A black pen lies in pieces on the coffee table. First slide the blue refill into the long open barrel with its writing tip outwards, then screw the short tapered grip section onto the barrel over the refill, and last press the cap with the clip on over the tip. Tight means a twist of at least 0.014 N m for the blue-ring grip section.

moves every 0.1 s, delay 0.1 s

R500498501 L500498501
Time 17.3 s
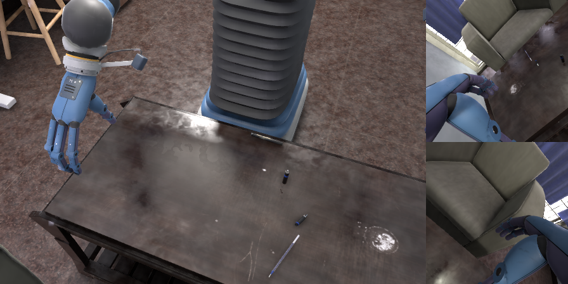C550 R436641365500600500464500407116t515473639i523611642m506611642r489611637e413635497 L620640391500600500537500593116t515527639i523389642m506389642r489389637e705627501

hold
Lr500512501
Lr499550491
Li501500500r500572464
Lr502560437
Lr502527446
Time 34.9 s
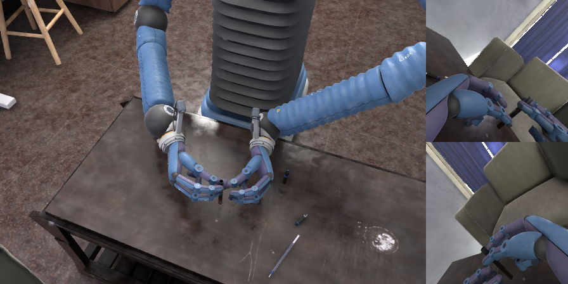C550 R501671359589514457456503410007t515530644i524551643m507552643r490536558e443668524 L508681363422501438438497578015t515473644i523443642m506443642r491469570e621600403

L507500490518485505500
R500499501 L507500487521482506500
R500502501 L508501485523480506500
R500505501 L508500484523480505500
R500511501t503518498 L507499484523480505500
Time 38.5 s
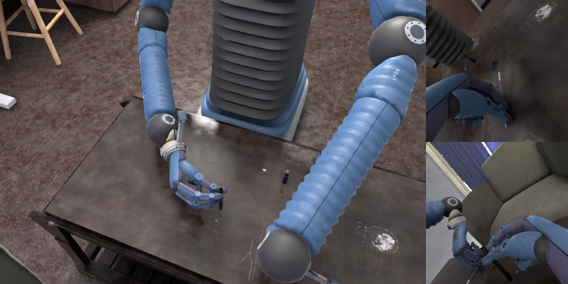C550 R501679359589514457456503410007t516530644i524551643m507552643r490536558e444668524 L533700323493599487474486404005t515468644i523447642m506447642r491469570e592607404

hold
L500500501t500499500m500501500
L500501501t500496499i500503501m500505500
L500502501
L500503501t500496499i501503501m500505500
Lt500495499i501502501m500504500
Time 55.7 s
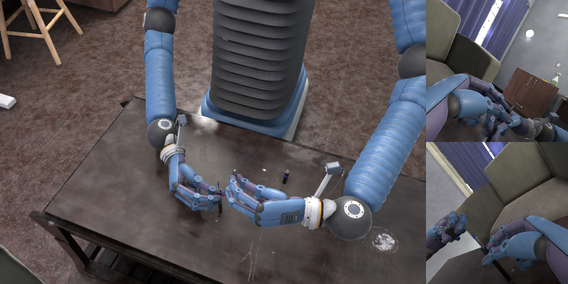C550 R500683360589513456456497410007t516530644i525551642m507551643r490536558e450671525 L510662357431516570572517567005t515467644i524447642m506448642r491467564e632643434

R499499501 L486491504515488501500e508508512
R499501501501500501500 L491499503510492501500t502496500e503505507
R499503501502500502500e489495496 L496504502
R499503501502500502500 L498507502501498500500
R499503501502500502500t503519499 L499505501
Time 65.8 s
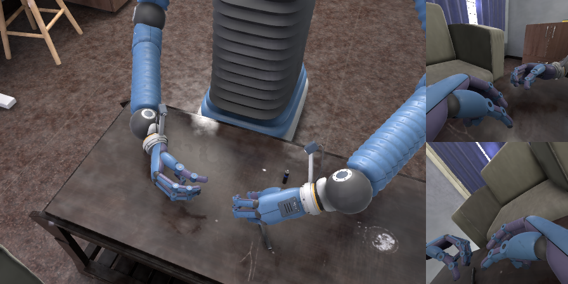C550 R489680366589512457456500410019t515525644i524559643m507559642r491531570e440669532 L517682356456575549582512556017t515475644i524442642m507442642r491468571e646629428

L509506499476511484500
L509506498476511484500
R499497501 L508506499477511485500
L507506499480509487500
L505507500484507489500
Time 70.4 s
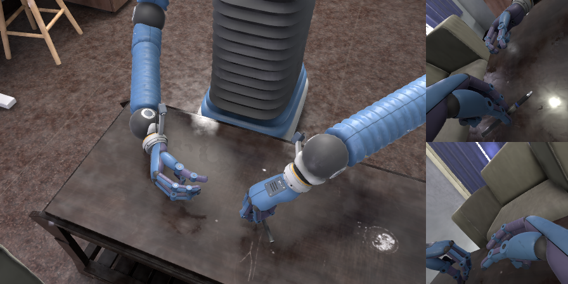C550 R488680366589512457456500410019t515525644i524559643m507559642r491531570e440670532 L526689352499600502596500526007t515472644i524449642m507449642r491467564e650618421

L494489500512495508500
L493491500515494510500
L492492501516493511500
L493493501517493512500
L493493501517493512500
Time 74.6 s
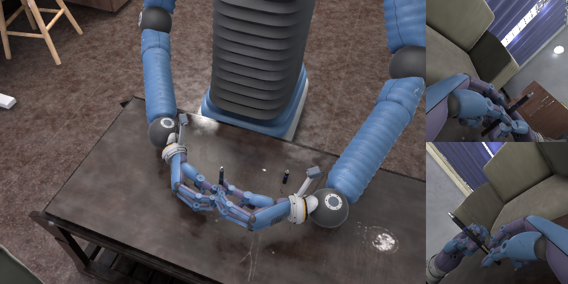C550 R501682360589513457456500410011t515528644i524553642m507554642r491531570e447669525 L504672358418500557557500582007t515471644i523449642m507449642r491467564e632651443

Rt500504500i499498499m499499499r500500499 Lt501496500m499501500r500500499
Rt500508500i498496498m499496497r500501497 Li500501500m499502500
Rt501512500i499495498m500495497r500500496 Lt500498500i500501500
Rr500500496 Lt500498500i500502500m500503499
Ri499495498r500501496
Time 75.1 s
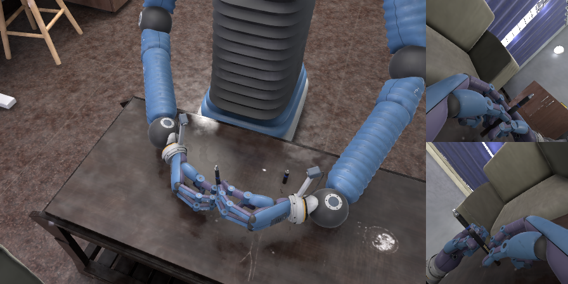C550 R501682360589513457456500410008t514530644i524552642m506554642r491532567e447669525 L504672358418500557557500582003t515468644i523451642m506450642r491467564e632651443

Rm499494497r500501496
Rr500501497
Rr500501497
Rt502512499i499494498m500493497r500501497
Rt502516499i498492497m500491496r500501497 Lt500501500i500497500m500500499r500500502
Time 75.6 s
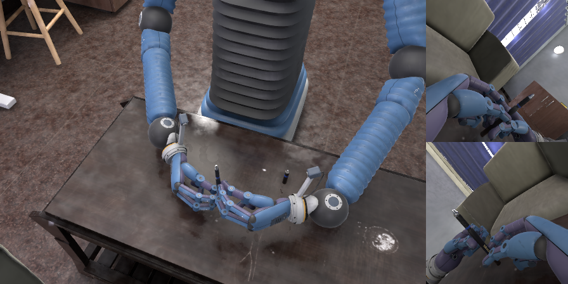C550 R501682360589513457456500410008t514530644i524552642m506554642r491533561e447669525 L504672358418500557557500582002t515468644i523452642m506450642r491467564e632651443

Rt502517499r500501498 Lt500504500i500493500m500495500r500501505
Rr500502498 Lt500506500i500491501m500493500r500501506
Lt500506500i500493501m500493500r500501505
Ri499491496
Lm500499500
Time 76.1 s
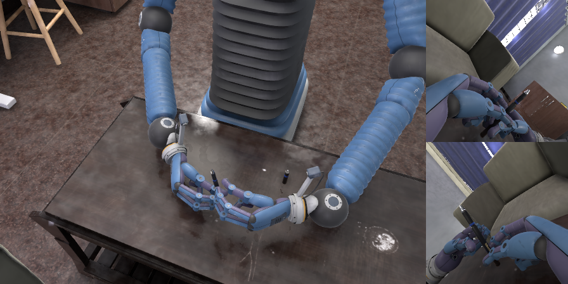C550 R501682360589513457456500410006t515532645i523552643m507554642r491536558e447669525 L504672358418500557557500582016t515474644i523443642m506442642r491469570e632651443

L501494500
L502490499
L504482497
L506475496
L508469495499499499500e515487491
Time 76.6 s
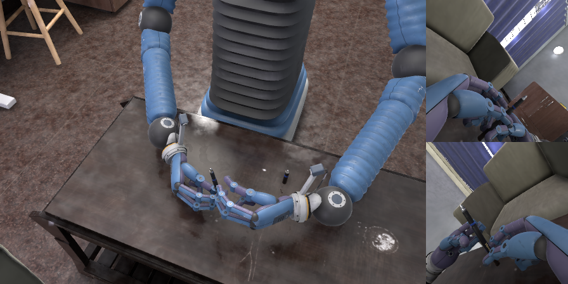C550 R501682360589513457456500410006t515532645i524551642m507554642r491536558e447669525 L505667357418500557557500582017t515475644i523442642m506442642r491469571e633650443

L508466496499498496500e521482489
L506464498498496490500e531472484
L502464501496495484500
L500468503495493480500
L498474504494492478500e534444471
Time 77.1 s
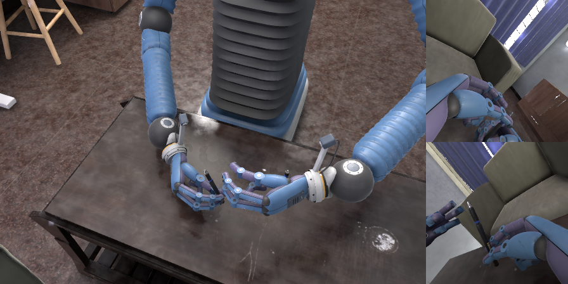C550 R501682360589513457456500410005t515533645i524551642m507554642r491536558e447669525 L507651355416516552552494585017t515475644i523442642m506442642r491469571e648637436

L497477505494492478500e524448474
L495479505494493479500e514454476
L496482505495493479500e507458477
L495484505495492479500
L494484506494491475500
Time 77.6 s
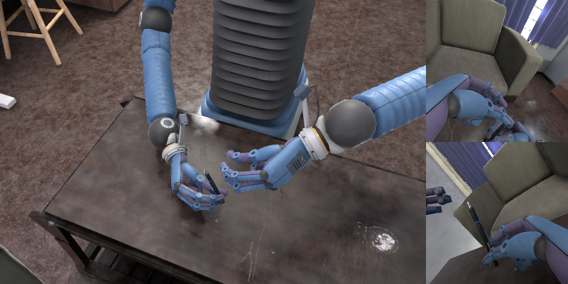C550 R501682360589513457456500410005t515533645i524551642m507554642r491536558e447670525 L506644356423552537535485592017t515475644i523442642m506442642r491469571e661610422

L492485506492489471500
L491487506491488468500
L490492506492488467500
L489497506492488467500e450485472
L489501507492488467500e444485473
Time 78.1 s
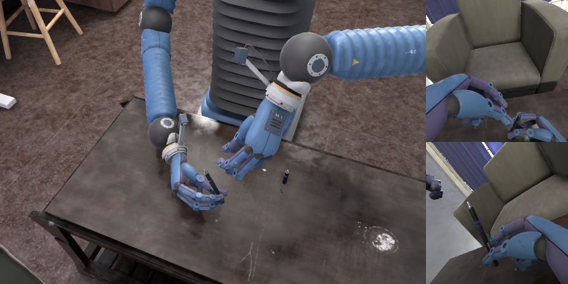C550 R501682360589513457456500410005t515533645i524551642m507554642r491536558e447670525 L504641358455588516508486599017t515475644i523442642m506442642r491469571e650600412

L490504506492490469500e443488477
L490506506494491473500e446491482
L493508505496493481500
L495509504497496488500
L498509503499499494500
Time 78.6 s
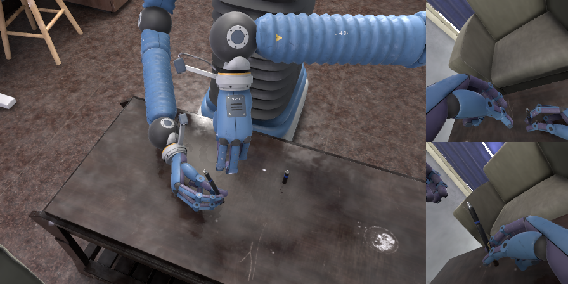C550 R501682360589513457456500410005t515533645i524551642m507554642r491536558e447670525 L502645359496600501488499599017t515475644i523442642m506442642r491469571e626594401

L499507502
R501498501 L500504501
hold
R500498501 L499499501
hold
hold
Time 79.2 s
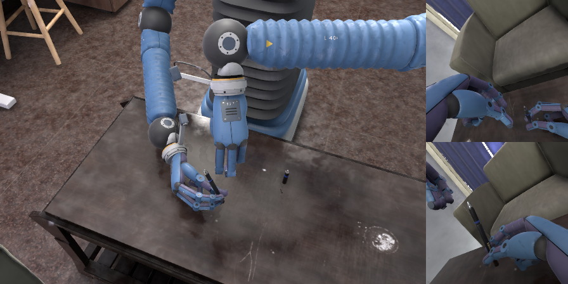C550 R501682360589513457456500410005t515533645i524551642m507554642r491536558e447670525 L502648359499600501487499599017t515475644i523442642m506442642r491469571e622595401

L498504500
L497510500499500501500
L497516500
L499518500
L500516501e497507502
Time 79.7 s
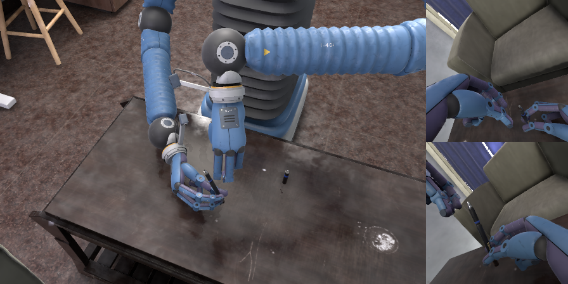C550 R501682360589513457456500410005t515533645i524551642m507554642r491536558e447670525 L501653359498600500487500599017t515475644i523442642m506442642r491469571e622597402

L500513501e497503501
L500507501e497503501
L500504501
hold
hold
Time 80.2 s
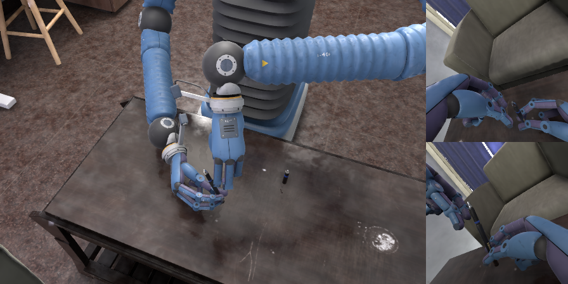C550 R501682360589513457456500410005t515533645i524551642m507554642r491536558e447669525 L501659359498600500487500599017t515475644i523442642m506442642r491469571e622599402

hold
Rt502515498i498493497 Lt500496500i500504500m500503501
Lt500495500i500505500m500504501
Lt500495500i500506500m500505500
Lt500496499i500506499m500506499
Lt500496499i500506499m500506499
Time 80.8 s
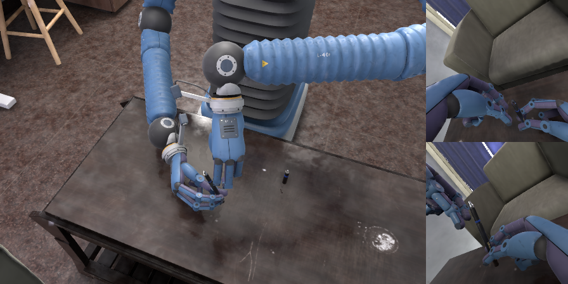C550 R501682360589513457456500410005t515533644i524552642m507554642r491536558e447670525 L501659359498600500487500599009t515470644i523447643m506446643r491469571e622600402

Lt500496499i500505500m500505500
Lt500495499i500504500m500504500
Lt500497500i500501500m500501500r500500499
Lt500493499i499503498m500503498r500499497
Lt500495500i499502499m500502499r500500496
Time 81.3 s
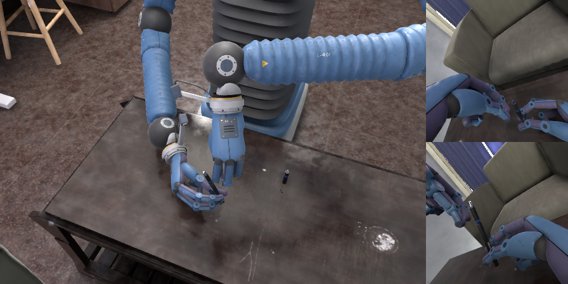C550 R501682360589513457456500410005t515533644i524552642m507554642r491536558e447670525 L501659359498600500487500599000t515464643i524453642m506453642r491469570e622600402

Lr500500496
Lr500499496
hold
L499497501
L499494501t500501500i500500499m500498500r500500501
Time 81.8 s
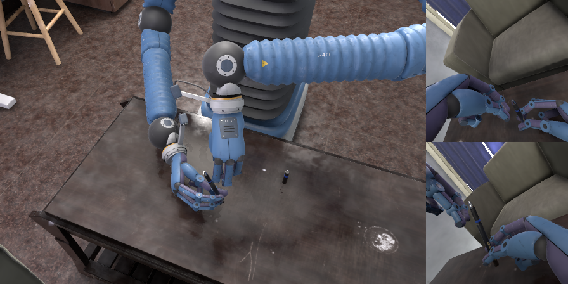C550 R501682360589513457456500410005t515533644i524552642m507554642r491536558e447670525 L501659359498600500487500599000t515463644i523453642m506453642r491467564e622600402

L500490501t500507501i500494500m500493500r500501504
L500484501t500511501i501490500m500490500r500501506
L500480501t500510500i500491500m500491500r500501505
R500497501500500501500 L500479501t500506500
R500497501500500503500 L500481501
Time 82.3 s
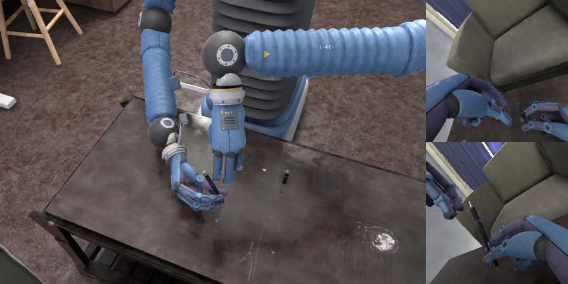C550 R501682360589513457456500410005t515533644i524552642m507554642r491536558e447670525 L501653359498600500487500599015t515473644i524443642m506443642r491468570e622598402

R500497501499500506500 L499485501
R500497501499500510500 L499490501
R500496501498500512500
R501495501498500513500 L500497501
R501496501498500513500 L500498501
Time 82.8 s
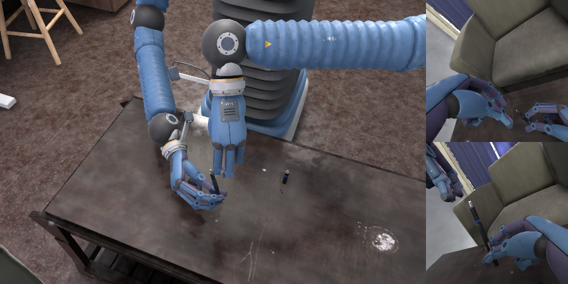C550 R501682360586525456457491410005t515533644i524552642m507554642r491536558e441667524 L501648359498600500487500599018t515475644i524442642m506442642r491469571e622596401

R501496501499500511500
R500496501499500508500
R500497501499500505500
hold
hold
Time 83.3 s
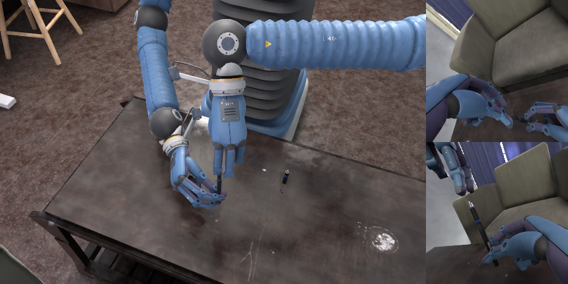C550 R501682360581537455459483410005t515533644i524552642m507554642r491536558e443668524 L501648359498600500487500599018t515475644i524442642m506442642r491469571e622596401

R500498501500500500500 L499502501500500499500e496499499
L499507501500500498500
L499513501
L500518501
L500517501
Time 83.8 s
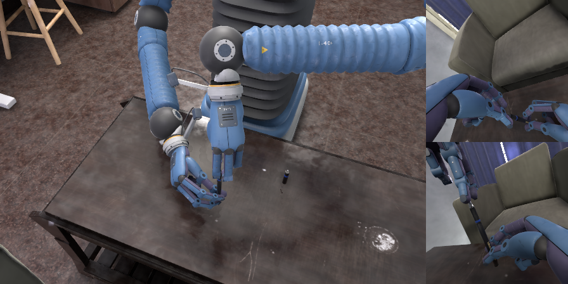C550 R501682360581538455459483410005t515533644i524552642m507554642r491536558e444668524 L501652359500600500487500599018t515475644i524442642m506442642r491469571e621596401

L500513501
L500508501
L500504501
hold
hold
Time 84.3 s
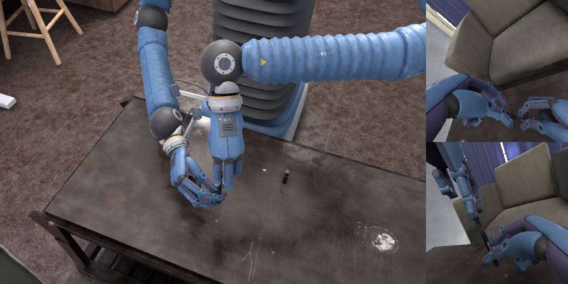C550 R501682360581538455459483410005t515533644i524552643m507554642r491536558e444668524 L501658359500600500487500599018t515475644i524442642m506442642r491469571e621600402

hold
Lt500496500i500503500m500503500
Lt500495499i500504500m500504500
Li500504500m500504500
Lt500495499i500505500m500505500
Rt500514499 Lt500501500i500504500m500500501
Li500505500m500499500
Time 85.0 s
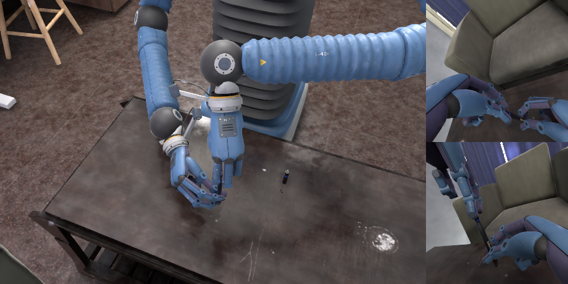C550 R501682360581538455459483410005t516533644i524552643m507554642r491536558e444668524 L501658359500600500487500599007t515468644i524447642m506446642r491469571e621600402

Li500505500
Li500505500
Lt500496500i499500499m500503499r500500499
Lt500495500i499499499r500499497
Lt500495500i500500499m500503499r500500496
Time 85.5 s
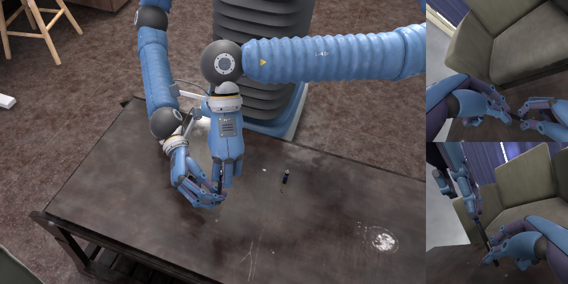C550 R501682360581538455459483410005t515533645i524552643m507554642r491536558e444668524 L501658359500600500487500599006t515470644i524453642m506445642r491469570e621600402

Lr500500496
Lr500499497
Lm500503499r500499497
hold
Lt500498500m500502499
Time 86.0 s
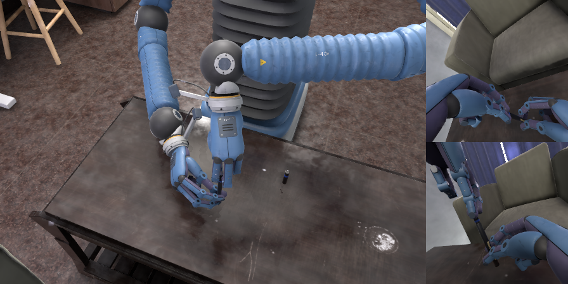C550 R501682360581538455459483410005t515533645i524552643m507554642r491536558e444668524 L501658359500600500487500599003t515467644i524453641m506446642r491467564e621600402

Lt500499500m500501500r500500501
Lt500501500i500499500m500499500
hold
Lt500501500i500498500m500499500
Lt500502500m500499500
Lt500504500i500497500m500497499
hold
Lt500502500m500499500
hold
L499498501499500500500m500502500
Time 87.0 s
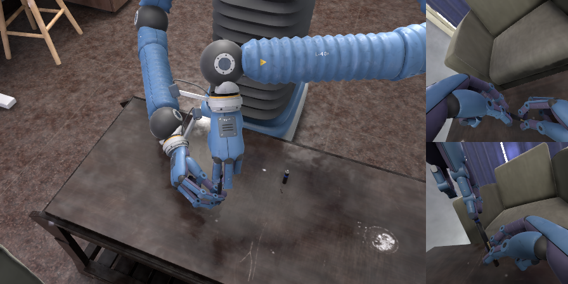C550 R501682360581538455459483410005t515533645i524552643m507554642r491536558e444668524 L501658359500600500487500599012t516472644i524449641m506442642r491467565e621600402

L499498503493500499500e497499499
L499498505487500498500m500501500
L499497505484500498500
L499498505484500498500
L500498504489500499500t500499500
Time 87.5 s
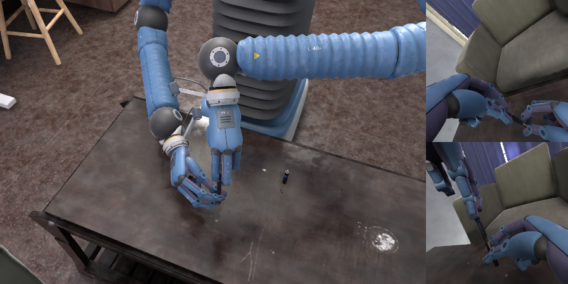C550 R501682360581538455459483410005t515533645i524552643m507554642r491536558e444668524 L501658359502598482488518598011t515472644i524448641m506444642r491467565e620600402

hold
L500498501
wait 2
Lt499497500i500502501m500503500r500501506
Lt499495499i500504501m500505500
Li500504500m500505500
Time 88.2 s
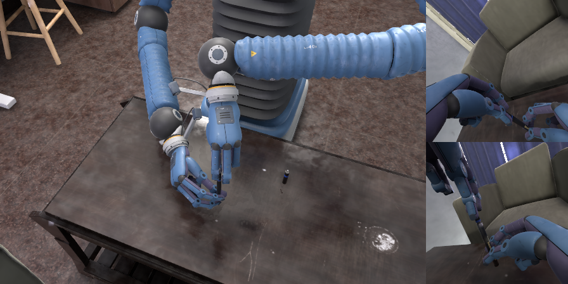C550 R501682360581538455459483410005t515533645i524552643m507554642r491536558e444668524 L501658359503597476488524596009t515471644i524449642m506444642r491468566e620600402

Lt500495499i500505499m500505500
Lt500499500i499502499m500501499
Lt500495500i499503499m500502498r500500498
Lt501492499i498504498m500504497r500500496
hold
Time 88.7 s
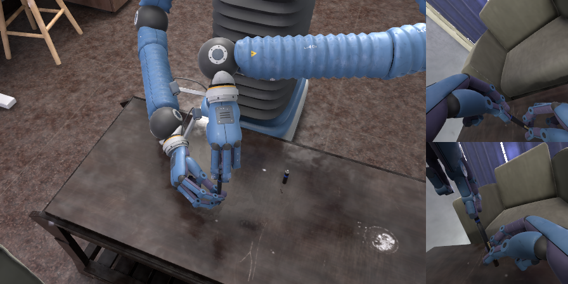C550 R501682360581538455459483410005t515533645i524552643m507554642r491536558e444668524 L501658359503597476488524596002t515467644i524452642m506448642r491468570e620600402

Lr500500496
Lt500493500i499505499r500499496
hold
Li499505498r500499497
Lt501494500i499503498m500504499r500499497
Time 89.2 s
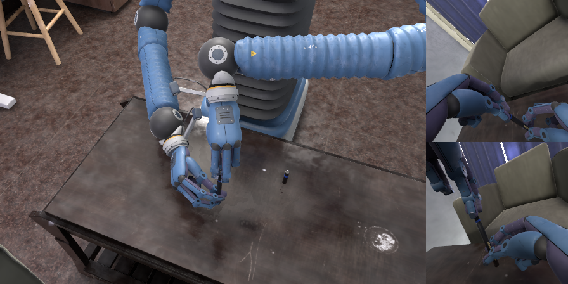C550 R501682360581538455459483410005t515533645i524552643m507554642r491536558e444668524 L501658359503597476488524596000t515465644i524453643m507448642r491467564e620600402

Rt500510499i498494498m499493497 Lt501495499m500503499r500499497
Rt500503500i499498499m500498499 Lr500499498
Rt500499500i500501500m501500500
Rm500501500
hold
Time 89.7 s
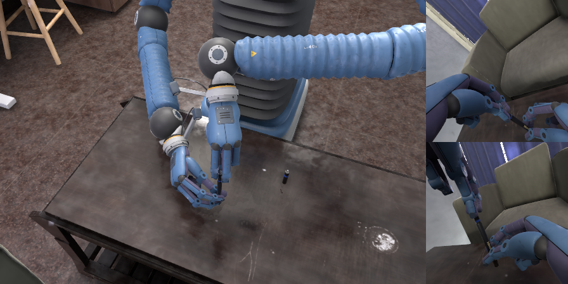C550 R501682360581538455459483410007t515532645i524553643m507554643r491536558e444668524 L501658359503597476488524596000t515465643i524453642m507448642r491466560e620600402

Rt500499500i500501499m500501499
Rt500497500i500503499m500503499
Rt500493500i500507499m500505499r500498504
Rt500493500i499505500m500504500r500498506
Rt500496500i499502500m500501500r500498507
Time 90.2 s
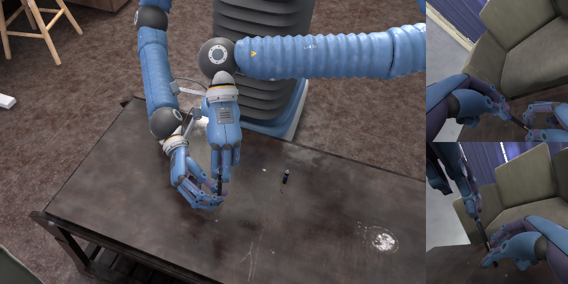C550 R501682360581538455459483410018t515526645i524559642m507559642r491534560e444668524 L501658359503597476488524596000t515465643i524453642m507448642r491466560e620600402

Rr500499507
Ri500499500r500498506
hold
Rr500499502
hold
Rr500500501
R500498501500500499500 L500499501
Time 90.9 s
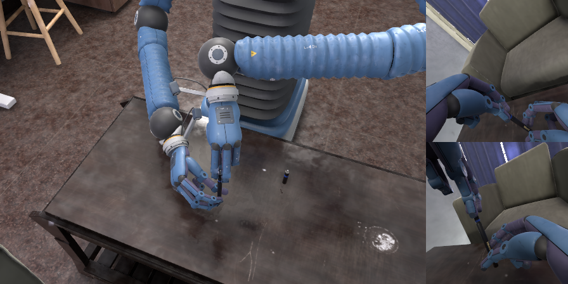C550 R501682360581538455459483410020t515524645i524559642m507559642r491531570e444668524 L501658359503597476488524596000t515465643i524453642m507448642r491466560e620600402

R500499501500500498500t500505500i500498499m500498499r500500499 L500502501
R500500501500500495500t500501500i500499500m500499500r500500501 L500506502499500500500
R499500501501500492500t500503500i500499500m500499500r501500500 L499511503e496504501
R498501501501500489500t500508500i499496499m500496499r500501497 L499515503498500500500
R497502500501500487500t500499500i500501500m500501500r499500500 L500517502497500500500
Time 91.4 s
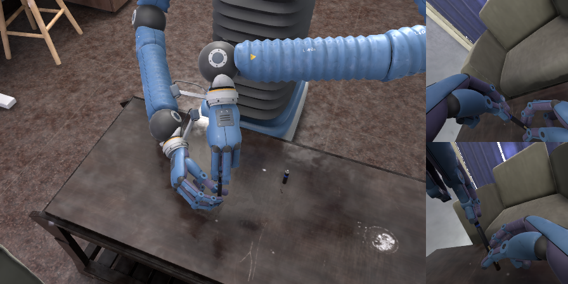C550 R501683360584532456458486410017t515526645i524558642m507558642r492531571e441667524 L501661360503597475488525596000t515465643i524453642m507448642r491466560e620601403

R498503500502500487500i500500501m500500501r500500501 L501518503
R499502501502500488500t500495500 L500517503498500500500
R499500501501500490500 L500513503498500500500
R500500501500500493500 L500508502e497504501
R500499501500500496500 L500504501
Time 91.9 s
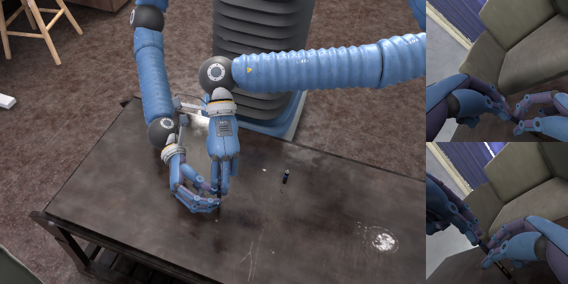C550 R500684360589515457456498410017t515526645i523557643m507557642r492532570e442668524 L501670361503596471488529595000t515465643i524453642m507448642r491466560e619606405

hold
hold
hold
R499498500t500502500i500496500m500497500
R498498500t500504500i500494500m500495500
Ri500494500m500495500
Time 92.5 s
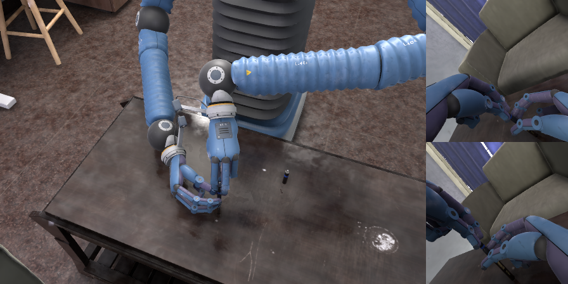C550 R500684360589512457456500410016t515526645i523556643m507557642r492532570e445669524 L501672361503596471488529595000t515465643i524453642m507448642r491466560e619606405

Rt500503500i500494500m500495500
Rt500501500i500498499m500499499
Rt500507500i499496498m499497498r500500498
Rt501514499i498494496m499495496r500500496
Rt501516499m499494497
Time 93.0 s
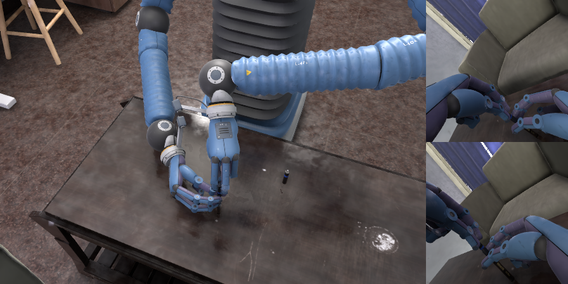C550 R500684359589512457456500410010t515527645i524551643m506552642r492532570e445669524 L501672361503596471488529595000t515464643i524453642m507448642r491466560e619606405

Ri499492497m500493497r499500496
Rr499501496 L500498501499501500500
Ri498492497 L501498501499503500500
Rr500501497 L501498501500507500500
Rr500501497 L501498501500512500500
